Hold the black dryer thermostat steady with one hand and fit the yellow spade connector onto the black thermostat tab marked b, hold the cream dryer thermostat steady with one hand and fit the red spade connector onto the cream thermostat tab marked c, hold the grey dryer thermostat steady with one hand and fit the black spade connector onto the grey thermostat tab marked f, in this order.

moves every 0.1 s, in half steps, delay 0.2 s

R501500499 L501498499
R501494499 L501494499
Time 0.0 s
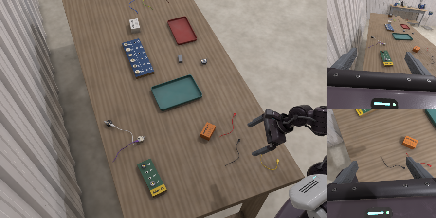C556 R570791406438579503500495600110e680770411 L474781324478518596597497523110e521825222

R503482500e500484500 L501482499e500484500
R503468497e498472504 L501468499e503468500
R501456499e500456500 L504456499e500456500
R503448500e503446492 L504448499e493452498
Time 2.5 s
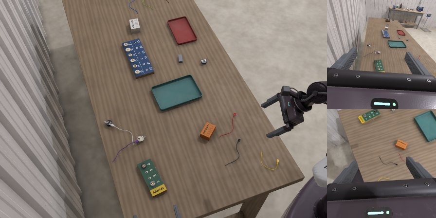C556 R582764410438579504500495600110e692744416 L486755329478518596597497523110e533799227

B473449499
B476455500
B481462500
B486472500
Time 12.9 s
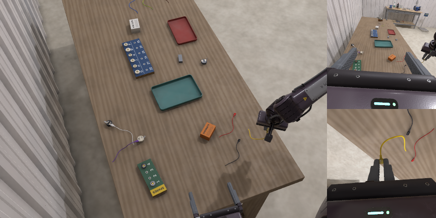C556 R594812430507597525404500529009e651712436 L524755344478519596597497522110e571799242

hold
B500499500
B500494503
B500484507
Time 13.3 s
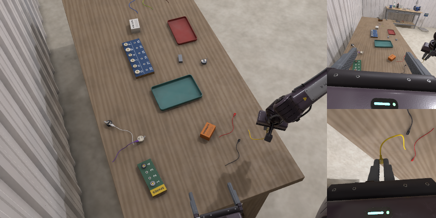C556 R594812430507597525404499529009e651712436 L524755344478518596597497522110e571799242

B500473512
B500462517
B501454520
B501447523
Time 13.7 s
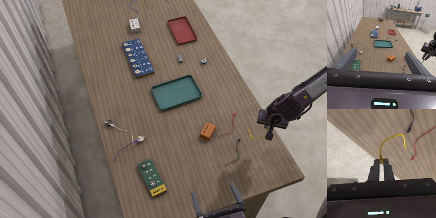C556 R595812433507596526404500527009e653712442 L527755346477518595597497524110e577798245

B501441526
B501437529
R503498500 B502435529
B502435529
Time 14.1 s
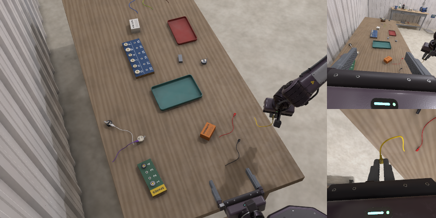C556 R603812448505597526402499520009e660712459 L542755356470519594595497531110e597798258

B502436529
B501440527
B501445524
B501451522
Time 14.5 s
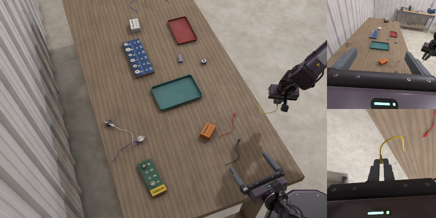C556 R610812466502597526401499511009e665712482 L557755369461519590592497540110e622799276

B500459519
B500469514
B500479509
B500489505
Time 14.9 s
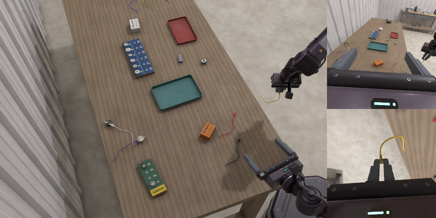C556 R615812480500597526400499504009e669712500 L569754380455519587589497546110e640799291

B501496503
B504496505
B509491509
B513486515
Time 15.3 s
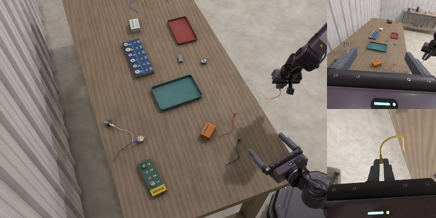C556 R616812484500597526400499503009e669712505 L572754382453519587588497548110e644799296

B517481520
B521476524
B525472528
B528468533
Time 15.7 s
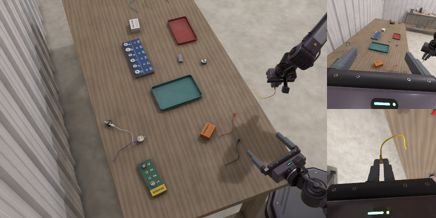C556 R609812487499597526400499498009e662712511 L570755384450519585586497551110e646798301

B532465537
B535462541
B538460544
B541457546
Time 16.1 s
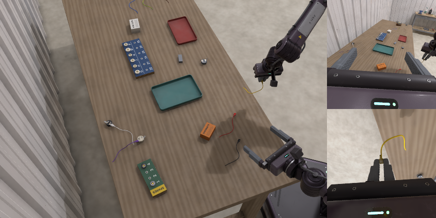C556 R596812496496597526401499488009e645712524 L567755388442518579580497560110e650798314

B543454549
B545452551
B547451553
B548449555
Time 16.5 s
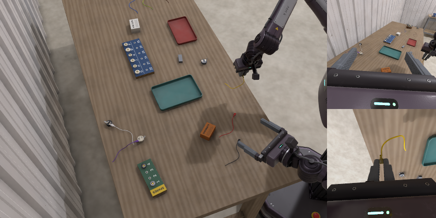C556 R574812505493597525403499474009e619712540 L560755394431518570571497571110e654798332

B549448556
B549448556
B549449556
B549449555
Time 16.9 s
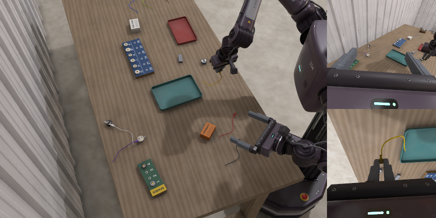C556 R547812511489597523409499458009e586712554 L553755400420519557558497582110e656799355

B548450554
B547450553
B545452552
B543454550
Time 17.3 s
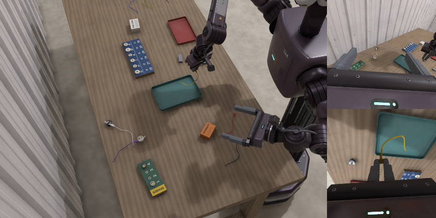C556 R519812513485597521418499443009e550712561 L544755405411519543543497590110e653799378

B541456547
B538459543
B535462540
B532465537
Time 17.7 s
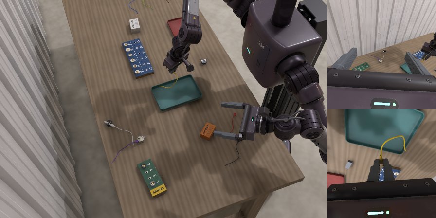C556 R494812511482597518427499431009e517712563 L535755408406519528528497596110e647799398

B529469534
B525473529
B521477525
B517481520
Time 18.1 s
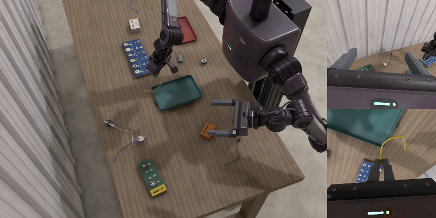C556 R476812506480597516436499423009e493712561 L528755409403519517517497598110e641799412

B513485515
B508490510
B504495506
hold
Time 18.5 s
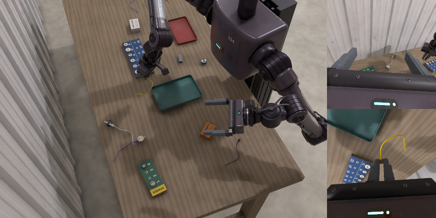C556 R466812503479597515441499419009e479712559 L524755409402519511511497599110e637799419

hold
hold
hold
hold
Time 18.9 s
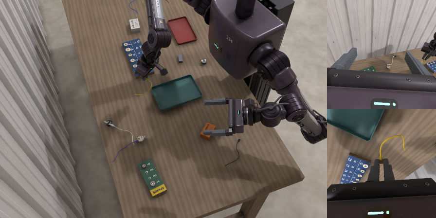C556 R465812502478597515442499419009e477712558 L524755409402518510510497599110e636799421

hold
hold
hold
R500468503 L491506508497502494460
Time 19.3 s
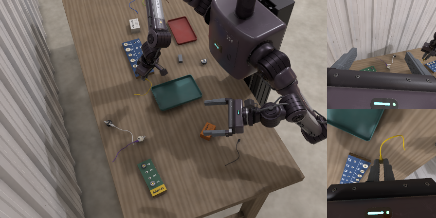C556 R464812502479597515442499419009e477712558 L524755409402519510510497599110e636799420

R496440501500502500500e526466511 L477516516495504486460
R490430498496514501500e535458511 L466522523495504483460
R485434495490528501500e525470512 L458528528495504486460
R480452496487538501500 L451532529495504486460
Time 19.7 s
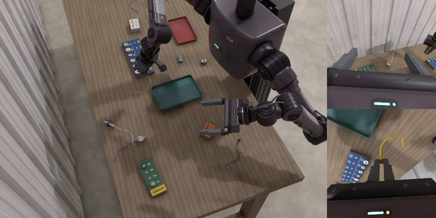C556 R464804502479597514440499420009e480708560 L520757410404526512511498599100e636795417

R479472495487546501500 L448532532495504486471
R478486493486550499500e496506501 L445532532496504487500
R478492493486550499500e504498499 L446532530498504489500
R478496493486548499500e500500497 L449532530496504490500
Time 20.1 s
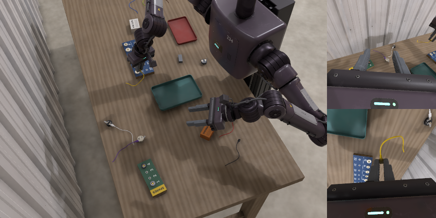C556 R459795500482598512419492443009e483705563 L509764416408537514515500599050e635782409

R478500493487548501500 L450530532496504490500
R478504493486550499500 L449532533496504490500
R478506493487550498500 L448534532496504490500
R476508495487550498500 L446532530496504490500
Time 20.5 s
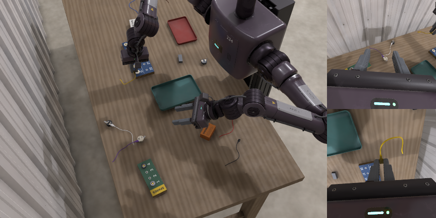C556 R454795498486599508403488478009e482705563 L497772422412545515518501598050e631762401

R475508493487550498500 L448532529496504490500e424394494
R476510492489550497500 L448532532498504491500
R478512491490550495500 L449530533498504491500
R476512492492550497500 L448530532498504491500
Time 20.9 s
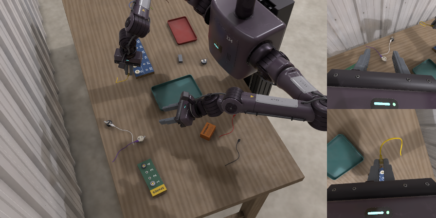C556 R448797496491600503402490518009e478710564 L485780428417553516521502598050e618736399

R475514493492550497500 L448532532498504491500
R476516492492550494500 L448532532498504491500
R476516492492550494500 L448532532498504491500
R476516492492550494500 L449532530498504491500
